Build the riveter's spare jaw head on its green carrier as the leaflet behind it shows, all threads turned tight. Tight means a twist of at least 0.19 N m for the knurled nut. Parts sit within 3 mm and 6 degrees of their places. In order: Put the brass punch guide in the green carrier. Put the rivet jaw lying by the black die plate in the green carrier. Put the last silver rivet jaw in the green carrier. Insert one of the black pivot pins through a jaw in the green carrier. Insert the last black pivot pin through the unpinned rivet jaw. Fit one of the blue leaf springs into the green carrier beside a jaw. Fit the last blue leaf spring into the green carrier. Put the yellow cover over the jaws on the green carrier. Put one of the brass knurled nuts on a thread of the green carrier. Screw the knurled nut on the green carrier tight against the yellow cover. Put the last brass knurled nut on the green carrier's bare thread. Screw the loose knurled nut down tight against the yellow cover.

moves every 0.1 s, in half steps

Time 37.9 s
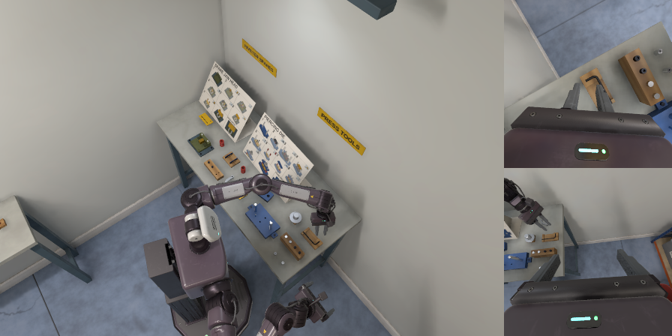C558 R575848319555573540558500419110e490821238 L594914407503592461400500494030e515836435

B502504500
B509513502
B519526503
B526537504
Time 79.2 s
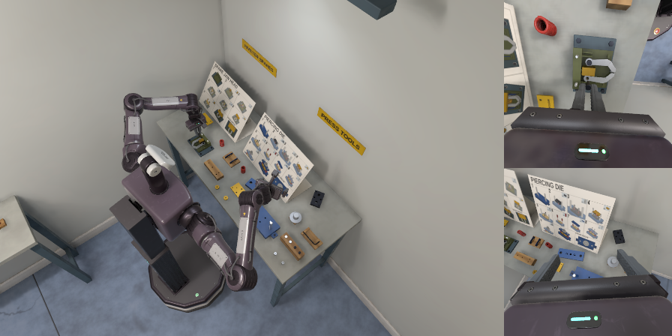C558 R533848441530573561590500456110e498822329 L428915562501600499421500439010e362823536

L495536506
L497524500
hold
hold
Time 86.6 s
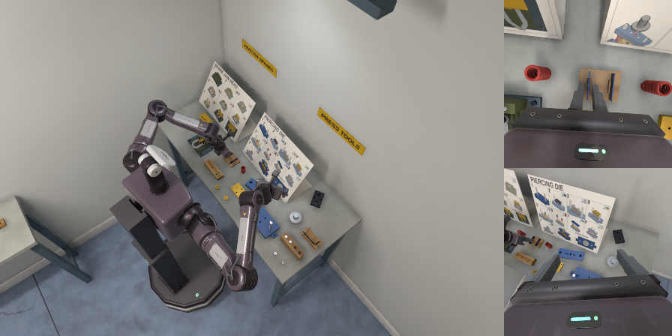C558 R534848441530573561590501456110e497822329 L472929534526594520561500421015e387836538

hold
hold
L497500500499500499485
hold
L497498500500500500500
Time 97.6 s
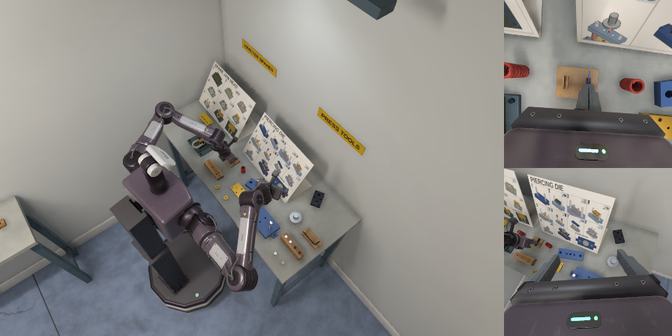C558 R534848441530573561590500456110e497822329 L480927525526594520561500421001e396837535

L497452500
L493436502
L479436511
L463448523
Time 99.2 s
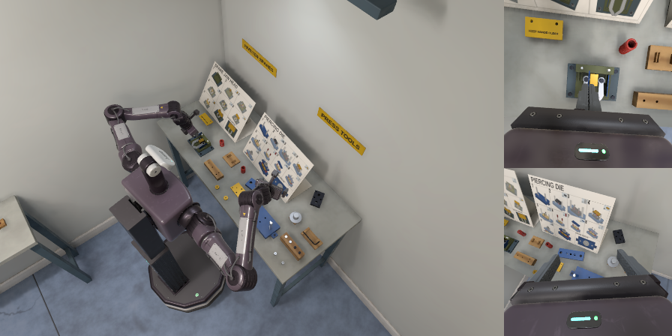C558 R533848441530573561590500456110e498822330 L425914560526594520561500421001e336837530

L468536520
L486542509
L496534502
L499520499
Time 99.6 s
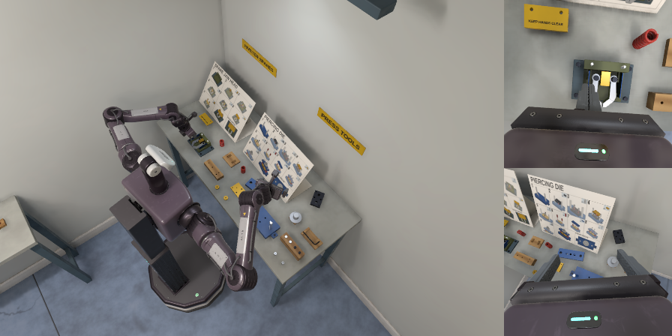C558 R534848441530573561590500456110e498822330 L422922562526594520561500421001e334840529

L497508497
hold
hold
hold
L501500499
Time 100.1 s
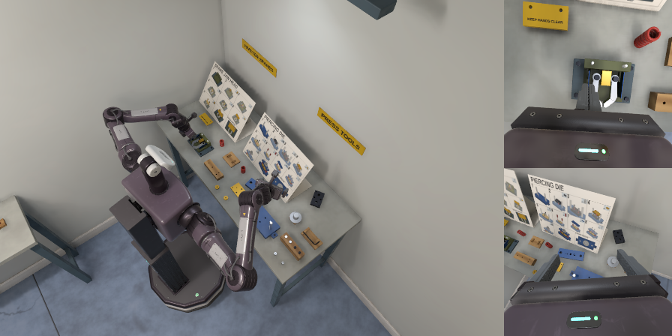C558 R533848441530573561590500456110e498822330 L421922562526594520561500421001e334840529

hold
L500500500
L501500501
L503504503
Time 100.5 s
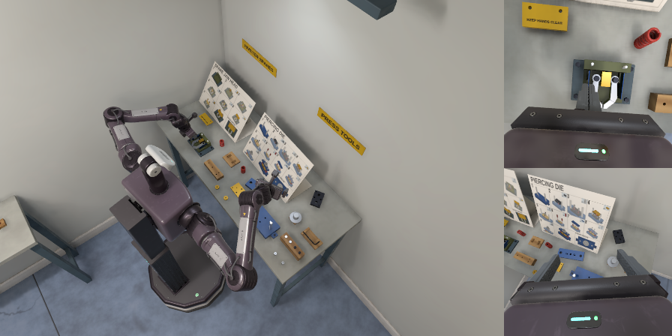C558 R533848441530573561590500456110e498822330 L422923562526594520561500421001e334840529

L501506501e512492505
L500508500
L499508499
L497508497
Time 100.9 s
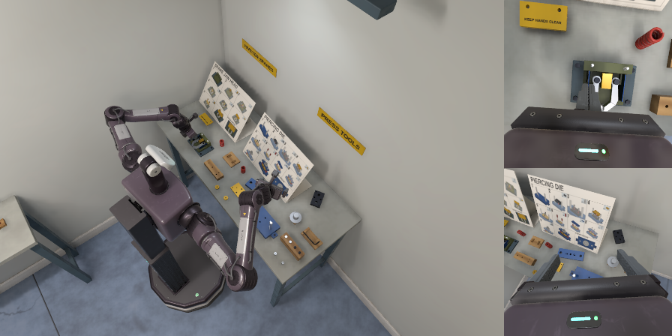C558 R534848441530573561590500456110e498822330 L422925563526594520561500421001e335839530

L499506499
L499504499
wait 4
L500500497
hold
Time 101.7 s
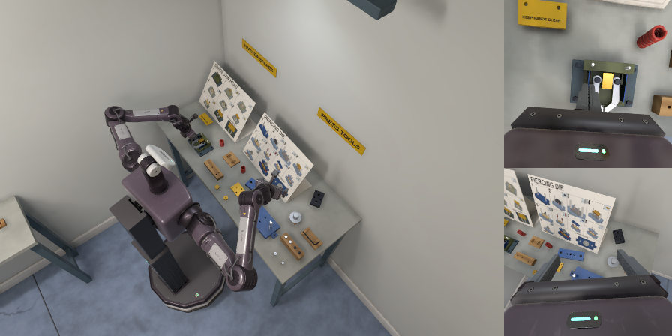C558 R533848441530573561590500456110e498822330 L422926563526594520561500421001e335840530

hold
hold
L500500497499500499512
hold
L499500499500500500500
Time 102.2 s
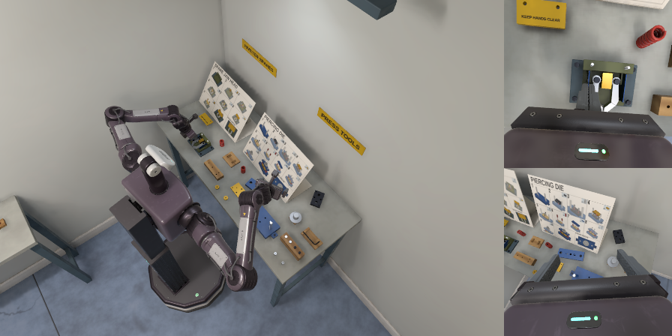C558 R533848441530573561590500456110e498822330 L422926562526594520561500421001e335840530

hold
hold
hold
L499494499
L499490499
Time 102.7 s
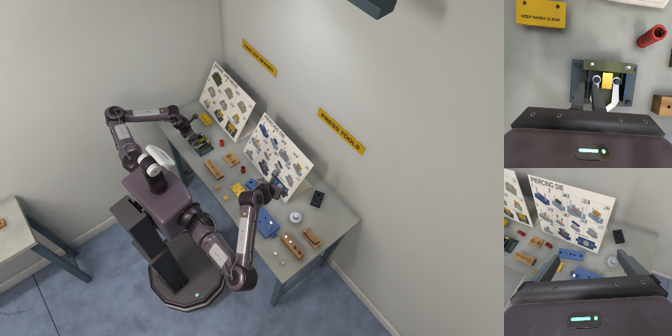C558 R533848441530573561590500456110e498822330 L422926562526594520561500421013e335840530

L499484499
L499478499
L499480499
hold
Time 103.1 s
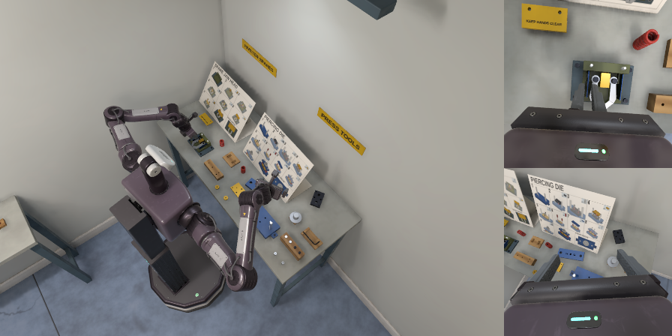C558 R533848441530573561590500456110e498822330 L422922562526594520561500421013e335839529

L499496499
hold
hold
hold
L499488499500500500540
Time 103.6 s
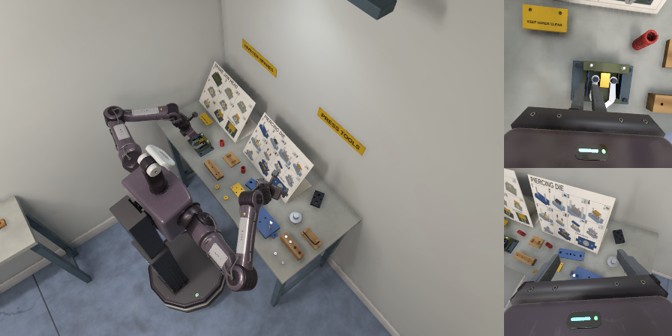C558 R533848441530573561590500456110e498822330 L422922562526594520561500421013e335839529

L500478503500500500540
L505470518501500499540
L511472535501500499540
L521482563501500499540
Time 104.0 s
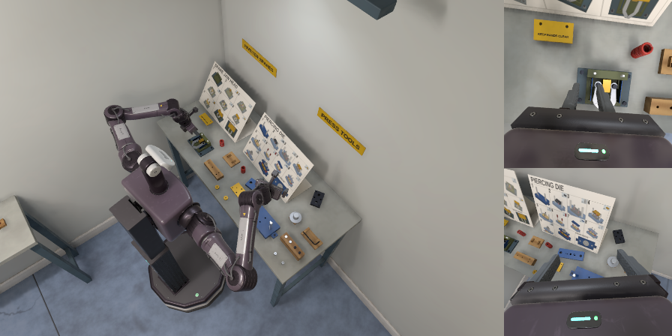C558 R533848441530573561590500456110e498822330 L424916568527594520561500421040e336838530

L528490587503500497540
L530496597503500497540
L530498597503500497540e563486523
L530498594504500496534
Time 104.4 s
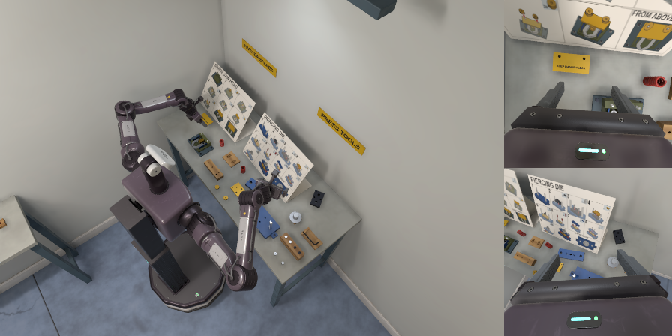C558 R534848441530573561590500456110e498822330 L431915590529593522561500421097e348835535

L529500590504500496500
L521512574503500497500
L516526556
L508540532
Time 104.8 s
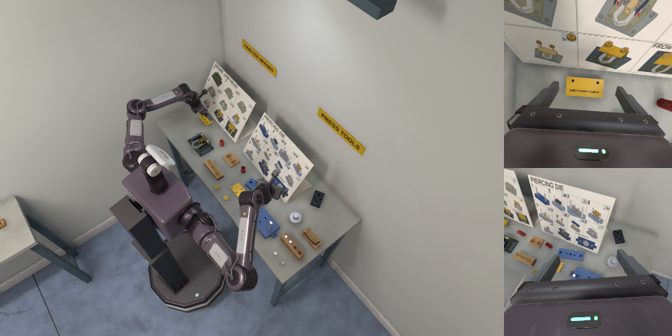C558 R534848441530573561590500456110e498822329 L436920605530593523561499421110e361836538

L503546511
L499536501
L497522497
L499508499501500499500
